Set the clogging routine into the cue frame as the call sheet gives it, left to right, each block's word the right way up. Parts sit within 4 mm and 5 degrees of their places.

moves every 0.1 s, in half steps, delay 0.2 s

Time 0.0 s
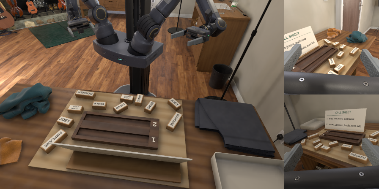C542 R419590474549507413413509451110e387513553 L543578429413507452452512587110e565527512

hold
B502502505
B508507516
R500500500 L500500500 B516515532
B523523547
B528529560
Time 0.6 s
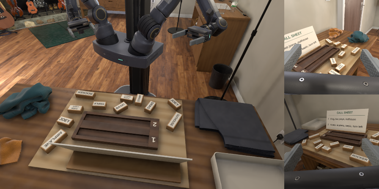C542 R423590468553507416415509447110e387513545 L548578428415507448449512585110e566527512

B532533569
B534535574
B535536575
B532533569
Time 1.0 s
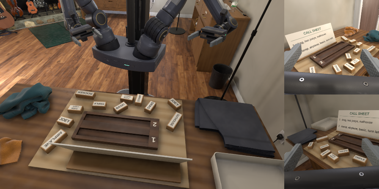C542 R444590438570507429429509431110e391513511 L575578426428507431432512572110e574527513

B528529560
R498498504 B524524550
B517516535
B508508518
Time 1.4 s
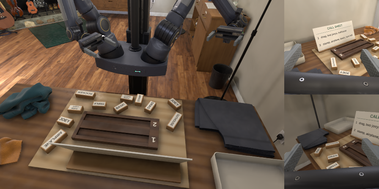C542 R463590421580507440440509421110e402513480 L594578428439507421422512561110e581527514

hold
hold
hold
hold
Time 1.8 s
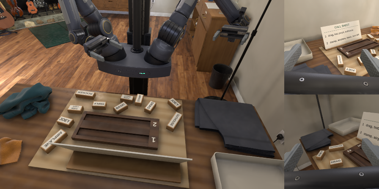C542 R467590418582507443442509419110e404513475 L598578430442507419420512559110e582527515

hold
hold
L471520483508498496460
L443542464516496491460
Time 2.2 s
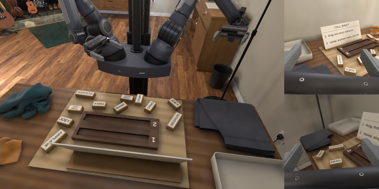C542 R467590418582507443442509419110e404513475 L598578429442507419420512559110e582527515

L422556449522494487460
L422558447524494487500
L418562445526494487460
L418562445526494487460
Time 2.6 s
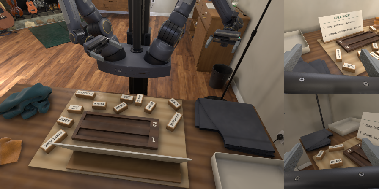C542 R467590418582507443442509419110e404513475 L585588420446522419419510557093e577519506

L418562447526494487472
L418562447526494487500
L422558449524494487500
L418560447524496487500
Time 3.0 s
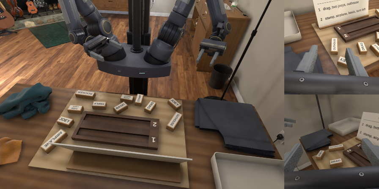C542 R467590418582507443442509419110e404513475 L566602408453544424417507555051e573514495

L418560447524496487500
L418560447526496487500
L419558453524494487500
L413562459526494487500
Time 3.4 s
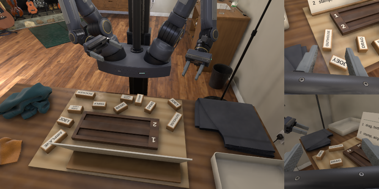C542 R467590417582507443442509419110e404513475 L549615397460561432416504554051e570510476

L411562473526496489500
L408560489524496489500e389504400
L408560505524496489500e375508420
L409556517524496489500
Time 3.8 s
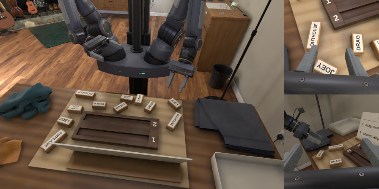C542 R467590417582507443442509419110e404513475 L533627393467575442415502552051e551509452

L421548519520496491500
L437536518514498492500
L466520513508500496500
L488506506504500500500
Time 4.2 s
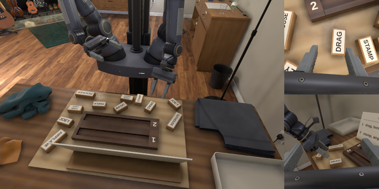C542 R467590417582507443442509419110e404513475 L517637396474585454413501550051e528512443

hold
hold
hold
hold
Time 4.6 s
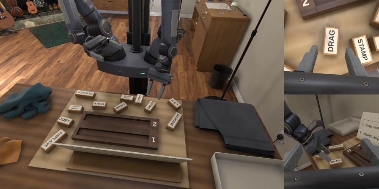C542 R467590417582507443442509419110e404513475 L515638397474586455413500550051e527512442

L502498502
hold
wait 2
L494520492
L489542480
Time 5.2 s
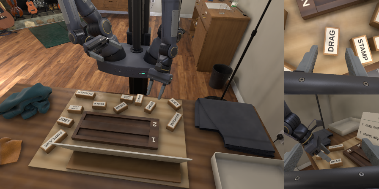C542 R467590417582507443442509419110e404513475 L516638397474586455413500550051e527512442

L485552474
L487546478498500500460
L492530488498500500460
L498512494500500500460
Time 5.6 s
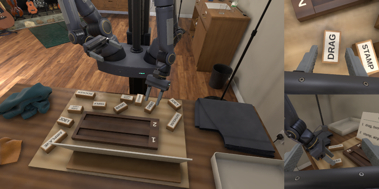C542 R467590417582507443442509419110e404513475 L513647392474586455413500550051e515521432

L500502500
L500500502500500500460
L500500502500500500465
hold
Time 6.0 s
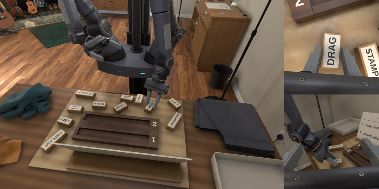C542 R467590417582507443442509419110e404513475 L512649391474586455413500550035e514523430

hold
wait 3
R487508484502510504460 L502476502
R469518465504522506460 L502452500498502502500
R456526451506532508460 L496436486492512506500
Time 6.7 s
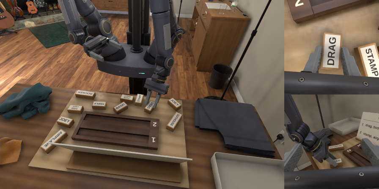C542 R467590417581507442442509419110e404513475 L512649391474586455413500550035e515521431

R452530442506536508460 L493442470488522508500
R448532438508536510460 L489460458486530510500
R448532438510536508500 L488476452486534512500
R448530438510538508500 L486490450492538510500
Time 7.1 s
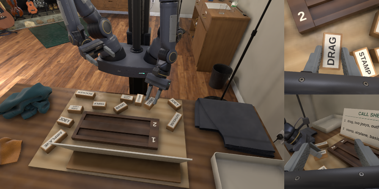C542 R458596406566514426425508434068e403514471 L511637387466582453419500559035e530515436

R446532438510540508500 L486494446496540506500
R446532438510538506500 L486498446498540500500
R446532440510538506500 L486498446500540498500
R446530438510538506500 L484500447502540496500
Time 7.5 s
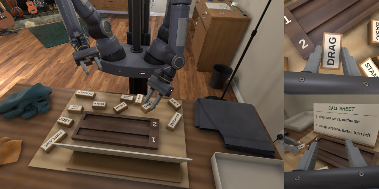C542 R447602393544523413410507457050e402516464 L508635376450577461438500578035e538519429

R450530442510536504500 L488502452502538496500
R461522457508528502500 L491502464500530496500
R475514473506520502500 L495500476500518498500
R481510481506514500500e529496479 L495498484500514498500
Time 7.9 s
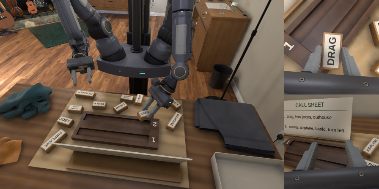C542 R436609380520530407402507481050e404519455 L505636365444579476461500592035e534524421

R483512483504512500500e551490472 L494500486500512498500
R485516483506512500500e585488461 L497500484500512498500
R485512481504514500500e619486456 L497500484500512498500
R483510479504514500500e656492451 L497498480500514498500
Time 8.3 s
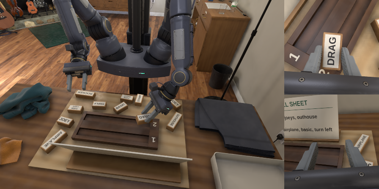C542 R432612376511534406401507491050e414517450 L504636361443580482470500596035e532527418

R479510475504516502500e686510450 L495500480500516498500
R477508475504516502500e700534452 L495500478500518496500
R477508473504518502500e691558460 L495502480500518496500
R475510473504518502500e679580466 L493500476500520496500
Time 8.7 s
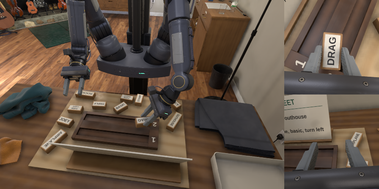C542 R428615371501537407400507501050e448519440 L503636357443581489481500598035e530531415

R471514469506520502500e665602471 L489502464500526494500
R473512469504520500500e625598480 L485502456500532492500
R483508481502514500500e570562490 L485502458500530492500
Re524524495 L491500468500524494500
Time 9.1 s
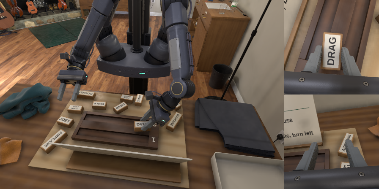C542 R423617365490540409401505514050e480536435 L501637350445583499498500600035e526538409

L495498484
L498498498498504500500
hold
L500498502
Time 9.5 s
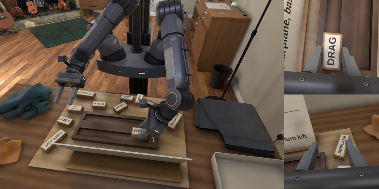C542 R422618363486541410402505518050e483539434 L500637344448585506512499599035e525544406

hold
hold
L498498500
hold
hold
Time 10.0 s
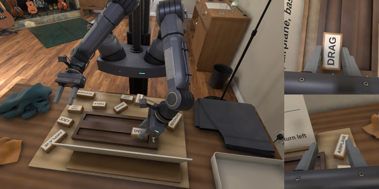C542 R421618363486541410402505518050e483539434 L500637344448585506512500599035e525544406

hold
L500512504
L502524504
L502532504
L502530502
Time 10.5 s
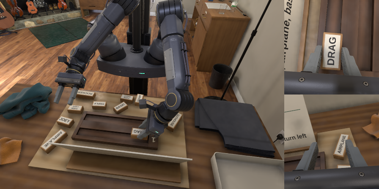C542 R421618363486541410402505518050e483539434 L500640344448585506512500599035e525545405

L502524502
L502518502500500500515
L502510502
L500504502
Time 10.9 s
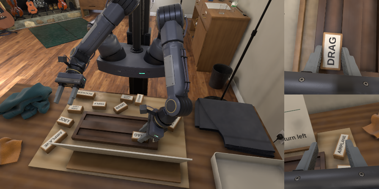C542 R421618363486541410402505518050e483539434 L500645344448585506512500599035e525548403

L500500502
hold
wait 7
L504462512500496502500e497474516
L509430526500490504500
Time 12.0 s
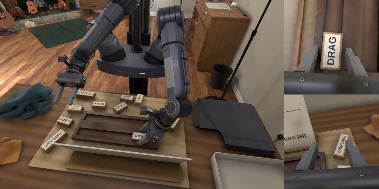C542 R421618363486541410402505518050e483539434 L500646344448585506512500599050e525548403

R498496504 L516418551500480508500
R500500504502502500500e510508502 L524432573500470510500
R500506502506512498500e562550512 L525444585500464512500
R500508502508524498500e589570527 L527448589500462514500
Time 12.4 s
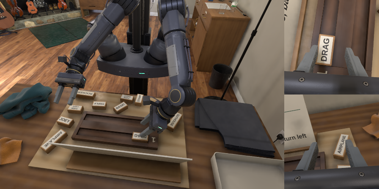C542 R421618363485541410402505519050e484540434 L503632353443582499498501600050e528533413

R502510502508534500500e581556539 L529454587500462512500
R500512502510538498500e559532542 L529452589498462512500
R500514502512538496500e541522535 L525454589498462510500
R498514502512538494500e527512529 L529452591498462508500
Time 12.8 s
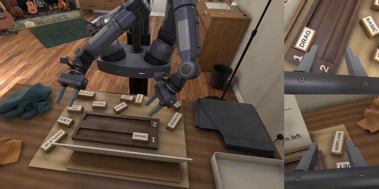C542 R422620363471546416407505535050e499550441 L509624368439578483474501597050e539517431

R500514502510540494500e509496518 L529452593498460506500
R498514502510538494500e492480508 L527456591498462506500
R498512502508532494500 L522464577500468504500
R496510504506526496500 L518474561502476500500
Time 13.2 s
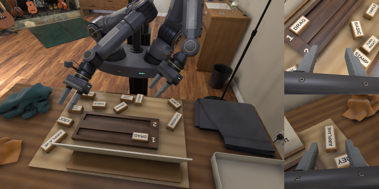C542 R422623363451554431420504560050e502550445 L515614387442573465448501586050e555508458

R498508502506522496500 L514476552502478500500
R500508502506520496500 L512476548500480500500e579528589
R500506502504520494500e464468485 L513476544502480498500e545522583
R498508502504518494500 L513480540504480496500e508510576
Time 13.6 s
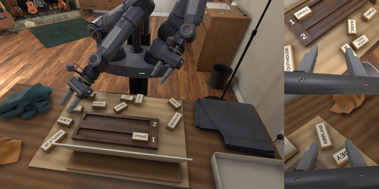C542 R421625363442558444432503573050e497544444 L518608399448573455434499575050e574512479

R496506502504518496500e463474483 L511484540504482494500e490508576
R498508504504520496500e455474479 L513482544508482494500
R500510504504526492500e443470474 L514482552512478490500
R498512502506532490500e433474464 L516482557516476487500
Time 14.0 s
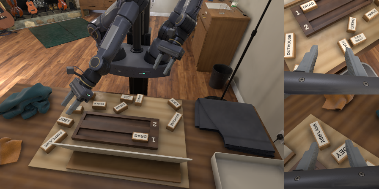C542 R421627364436562455444502583050e489539440 L522604409458576450423500564050e574514495

R498514502506536490500e425482458 L514488552518478487500e441508578
R498514502504538490500e427490458 L511490538516482489500e446506554
R498516500504538488500e433500458 L505494522e465504529
R498516500504538488500e439508458 L502496510504496498500
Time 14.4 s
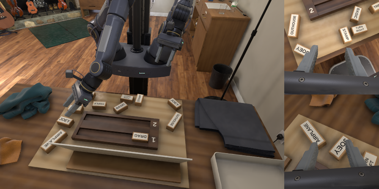C542 R422630364432567471463502593050e475535433 L525602418471583453415500553050e563516511

R500516502504538488500e439512460
R500514502502538488500e435514462
R498514502502538488500e437518464
R498514502500538488500e437520466
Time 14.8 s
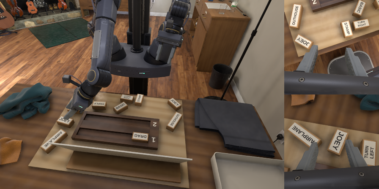C542 R421633363433574494493501600050e462537424 L525601419474585455413500550050e561516513

R500514502500538488500e443524468
R500514502498536488500e451524474
R500512502498530490500e455522479
R498510502498524492500e461518483
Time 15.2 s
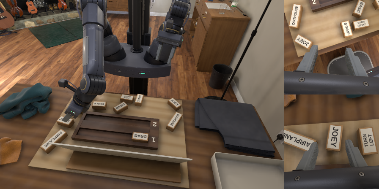C542 R421636363439579510516500599050e451541418 L525601419474585455413500550050e562516513

Re478510491
R500500502500504498500
hold
hold
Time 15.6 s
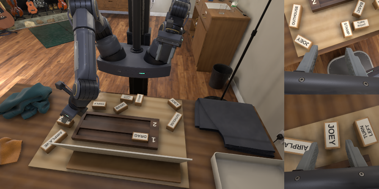C542 R421638363445582517530500595050e446544416 L525601419474585455414500550050e561516513

R482524507
R468546511500500502500
R460556515
R470544511500500500460
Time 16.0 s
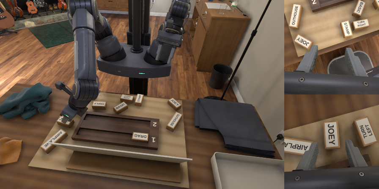C542 R419641364445581518530500595050e444545415 L525601419474585455414500550050e562516513

R480528509500500500460
R492512504498500500460
R498502502
R498498502500500500460
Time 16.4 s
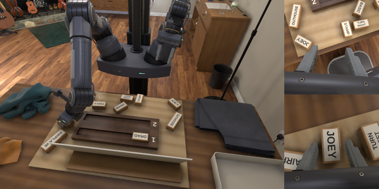C542 R414649366444581518530500595049e443548413 L525601419474585455414500550050e561516513

R500498502500500500490
R500498502500500500490
R500498502500500500490
hold
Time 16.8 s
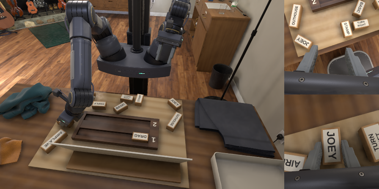C542 R414649366444581518531500595035e443548413 L525601419474585455413500550050e561516513

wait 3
R500474500 L504508496504490498500e481484483
R502450500500498500500 L508520490508480496500e459472469
R510438498500486500500 L512528486510470496500e439466456
R520446497500472500500 L515532484510464496500e432468450
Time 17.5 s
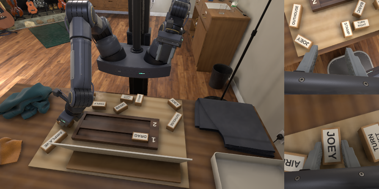C542 R414646366444581518530500595035e442545415 L526602418476586455411500546050e558514510

R528464495500464502500 L517534485510464496500e426470444
R526486495500462502500 L515534484510466496500e420476441
R528496493500460502500 L517536483508462498500e408482437
R528496493500460502500 L517538481506460498500e406488433
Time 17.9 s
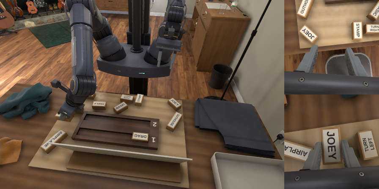C542 R418637365441581507512500599035e445538420 L529609415489590458403500524050e543508499

R530496493500460502500 L519540483504460500500e412494429
R530498493500458502500 L519542483502462500500e420500425
R530498493500458502500 L519544483498460500500e426506422
R530498495498458502500 L519546481496460500500e437512420
